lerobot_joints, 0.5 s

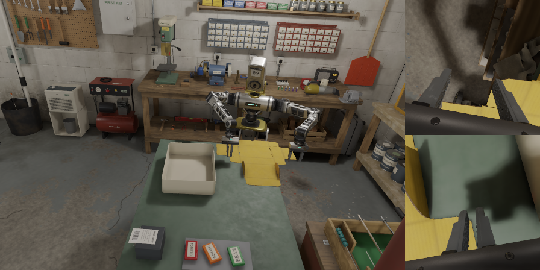R joints 112 16 -123 69 -76 52 -142, 633 -96 914, 44 9 -89, 20 -98 0, 12. L joints 103 49 -103 74 -82 84 -144, 547 330 907, 9 -1 -100, 21 -98 3, 62. Torso joints 319. Base. Camera 2134 28 1926, -85 -18 -50, -23 97 5
{"right_j1.pos": 111.6, "right_j2.pos": 16.5, "right_j3.pos": -123.4, "right_j4.pos": 69.1, "right_j5.pos": -76.4, "right_j6.pos": 52.1, "right_j7.pos": -141.9, "right_grip.pos": 11, "left_j1.pos": 103.1, "left_j2.pos": 48.5, "left_j3.pos": -103.4, "left_j4.pos": 73.7, "left_j5.pos": -82.2, "left_j6.pos": 84.0, "left_j7.pos": -143.6, "left_grip.pos": 57, "t1.pos": 319.2, "forward.pos": 0.0, "left.pos": 0.0, "turn_left.pos": 0.0}

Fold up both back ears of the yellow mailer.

{"right_j1.pos": 109.3, "right_j2.pos": 20.2, "right_j3.pos": -125.1, "right_j4.pos": 74.1, "right_j5.pos": -77.9, "right_j6.pos": 51.3, "right_j7.pos": -141.1, "right_grip.pos": 11, "left_j1.pos": 96.2, "left_j2.pos": 54.5, "left_j3.pos": -102.4, "left_j4.pos": 77.6, "left_j5.pos": -78.4, "left_j6.pos": 79.1, "left_j7.pos": -146.4, "left_grip.pos": 57, "t1.pos": 319.3, "forward.pos": 0.0, "left.pos": 0.0, "turn_left.pos": 0.0}
